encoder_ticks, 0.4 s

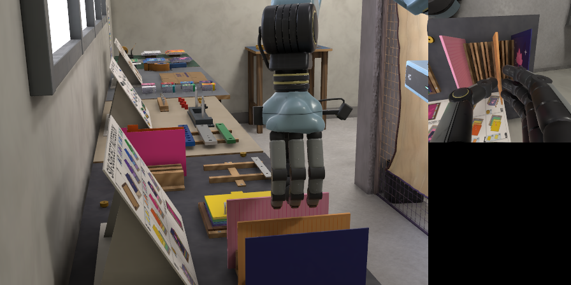R joints -29 58 44 78 -39 54 -20, 528 678 192, -3 13 -99, -13 98 13, 7, tips 0 -16 176, 30 14 178, 0 14 178, -30 14 178. Torso joints 588. Camera 561 1594 526, 11 -96 -26, -99 -10 -2
1722,2707,2545,2938,1608,2658,1822,7,0,-16,176,30,14,178,0,14,178,-30,14,178,588

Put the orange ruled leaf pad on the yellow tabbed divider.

1702,2724,2544,2910,1589,2695,1760,7,0,-16,176,30,13,178,0,14,178,-30,13,178,588
